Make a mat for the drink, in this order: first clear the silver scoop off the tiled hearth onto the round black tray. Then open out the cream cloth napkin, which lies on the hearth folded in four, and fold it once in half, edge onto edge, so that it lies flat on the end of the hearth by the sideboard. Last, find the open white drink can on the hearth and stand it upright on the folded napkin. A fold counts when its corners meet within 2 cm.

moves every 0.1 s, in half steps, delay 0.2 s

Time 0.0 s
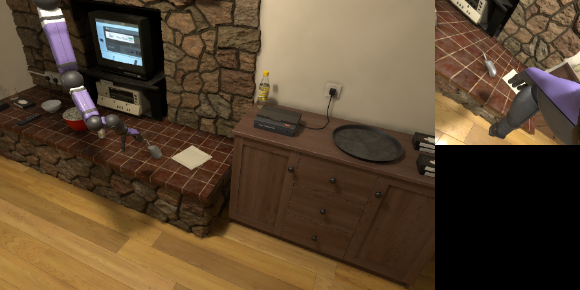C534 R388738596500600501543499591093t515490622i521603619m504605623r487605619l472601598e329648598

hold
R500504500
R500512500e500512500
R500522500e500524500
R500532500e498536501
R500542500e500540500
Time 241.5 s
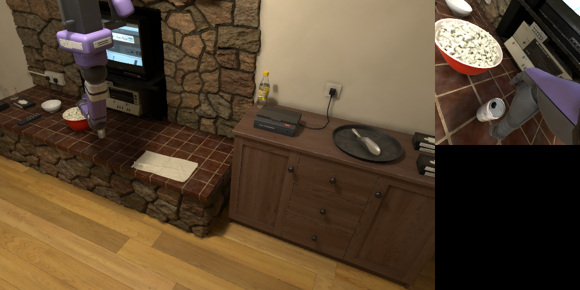C534 R294769720500600500491500600066t515491622i517603618m506540595r491532582l482532572e338719623

Rm500531503l493549504
Rm500514499l498529493
Rr500508497l500512495
R502510499
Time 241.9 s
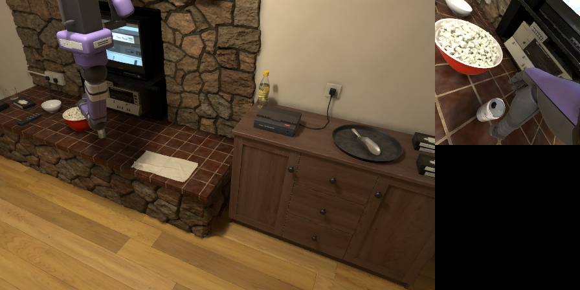C534 R294769720500600500491500600093t515491622i521604618m504600624r487597622l472590604e338719623

R504536499
R508556497
R506562498
R502556499500498500500
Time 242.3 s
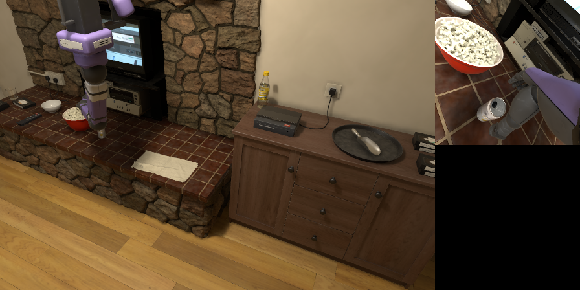C534 R295772720500600500491500600093t515491622i521604618m504605623r488605620l472601598e339719622

R500552500
R502550499
R502548499
R500538500
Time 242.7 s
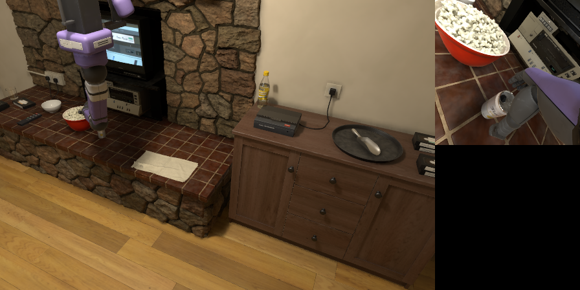C534 R295784720500600500490500600093t515491622i521604618m504605623r488606620l472602598e340720622

hold
hold
R500500500
hold
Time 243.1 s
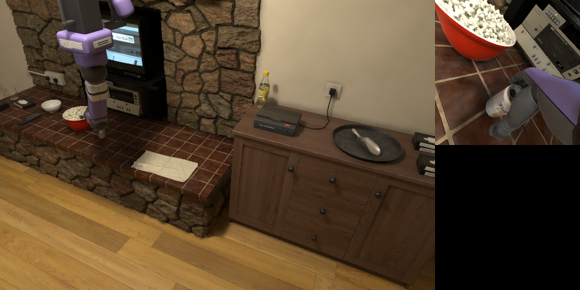C534 R296791720500600500490500600093t515491622i521604618m504605623r488606620l472602598e340719623

Rt500506500i500495502m500495500r500495500l500497502
hold
Rt500506500m500495500l500497502
Rt500506500m500495500r500497499l500497502
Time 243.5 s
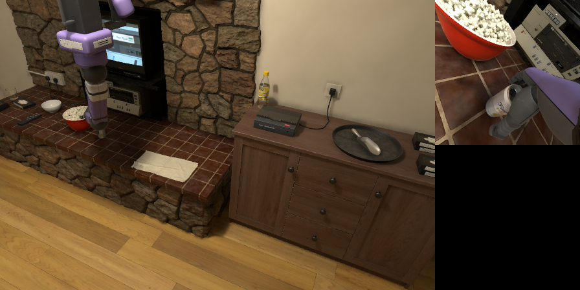C534 R296791720500600500490500600093t515492622i521603619m504604623r488605620l472601599e340719623

Rt500505500i500497501m500495500r500496500l500496502
Rt500505500i500497501m500495500r500496500
Rt500505500i500496501m500495500r500495500l500496502
Ri500496501m500495500r500496500l500496502
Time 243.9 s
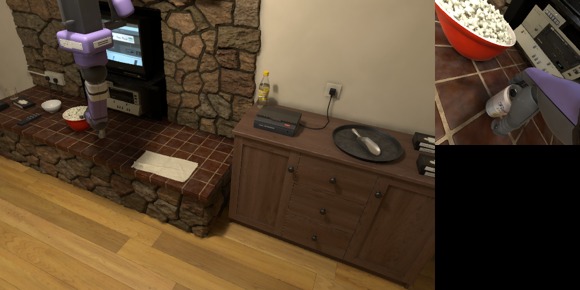C534 R296791720500600500490500600084t515500622i521599621m504597623r488599619l472597601e340719623

Rt500504500i500496501m500495500r500496500
Rt500503500m500495500r500496500l500496502
Ri500496501m500495500r500496500l500496501
Rt500502500i500495501m500495500r500496500l501496501
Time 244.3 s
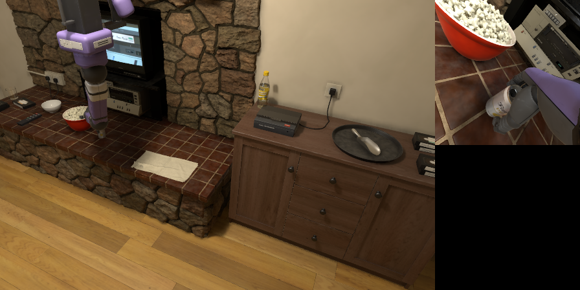C534 R296791720500600500490500600074t515504622i521594622m504592623r488594620l472592603e340719623

Rt500502500i500495501m500495500r500496500l501497501
Rt500502500i500495500m500495500r500496500l500501500
Rt500502500i500496500m500495500r500496500l500501500
Rt500503500i500496500m500495500r500496500l500497501
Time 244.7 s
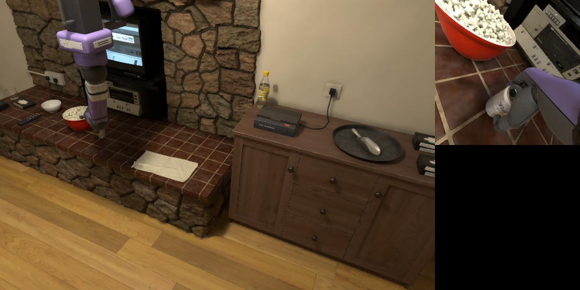C534 R296791720500600500490500600065t515507622i521589623m504586623r488589620l472587605e340719623

Rt500503500i500495500m500495500r500496500
Rt500503500i500494500m500495500r500496500l500496501
Rt500503500m500495500r500495500l500496501
Rt500503500i500495500m500495500r500495500l500496501
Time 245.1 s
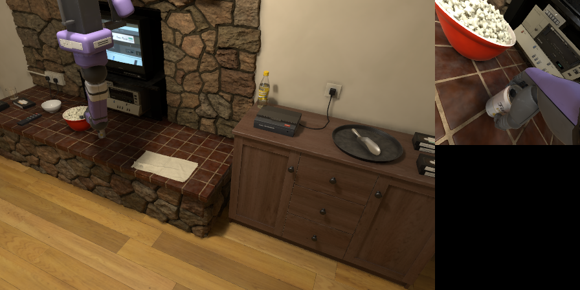C534 R296791720500600500490500600056t515510622i521583623m504580623r488584620l472586605e340719623

Rt500504500i500495500m500495500r500495500l500498500
Rt500504500i500495500m500498500r500495500l500498501
Rt500499500i500495500m500500499r500495500l500498501
Ri500495500r500495500l500497501
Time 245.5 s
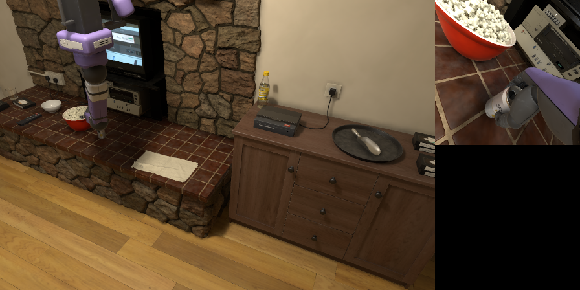C534 R296791720500600500490500600048t515513622i521577623m504575623r488578620l472581606e340719623

Rt500503500i500499500m500498500r500494500l500495501
Rt500511499i500498500m500496500l500491501
Rt501518497i500496499m500495499
Rt501517497i500493499m500494499
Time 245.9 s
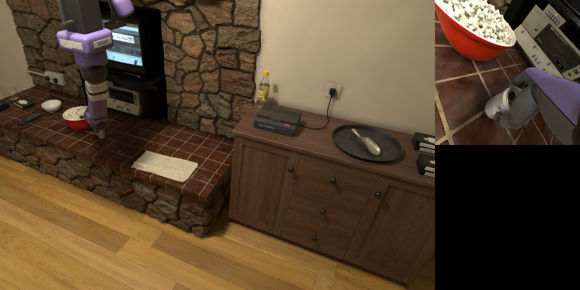C534 R296791720500600500490500600047t515512622i521573623m504575622r488572620l472578607e340719623

Rt500516497i500491499m501491498r500498500l501497500
hold
hold
hold
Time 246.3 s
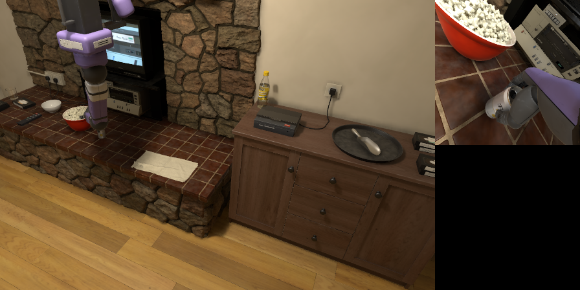C534 R296791720500600500490500600043t516517622i521573623m503576623r488570620l472570608e340719623

R500478500
R500458500
R500446500
R500446500
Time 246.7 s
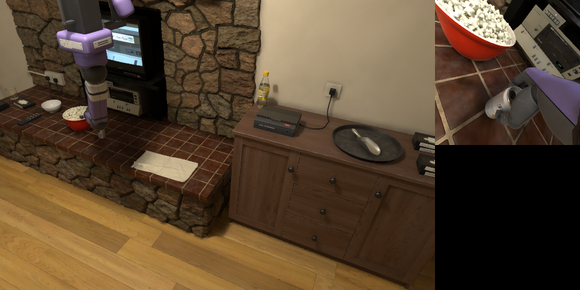C534 R296790720500600500490500600042t516517622i521572623m504575623r488569620l473569608e340720623

R500450500
R498460501
R498478501
hold
